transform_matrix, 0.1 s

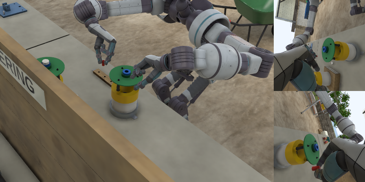R 788 221 274, 37 48 -80, -66 74 14, 0, tips 22 44 153, 24 72 155, 9 55 79. L 765 476 327, 64 -21 -74, 32 95 0, 31, tips 21 -22 153, 21 -94 154, 9 -54 93. Camera 1361 1361 1159, -43 -63 -64, -86 51 8
right matrix: -0.651 -0.664 0.368 0.788 -0.480 0.736 0.478 0.221 -0.588 0.135 -0.798 0.274; gripper: 0.000; thumb: 0.022 0.044 0.153; index: 0.024 0.072 0.155; middle: 0.009 0.055 0.079
left matrix: -0.701 0.317 0.639 0.765 0.233 0.949 -0.214 0.476 -0.674 -0.001 -0.739 0.327; gripper: 0.031; thumb: 0.021 -0.022 0.153; index: 0.021 -0.094 0.154; middle: 0.009 -0.054 0.093

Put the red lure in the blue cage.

right matrix: -0.644 -0.673 0.364 0.756 -0.482 0.727 0.489 0.255 -0.593 0.140 -0.793 0.293; thumb: 0.023 0.052 0.150; index: 0.026 0.065 0.152
left matrix: -0.701 0.317 0.639 0.765 0.233 0.949 -0.215 0.476 -0.674 -0.002 -0.739 0.327
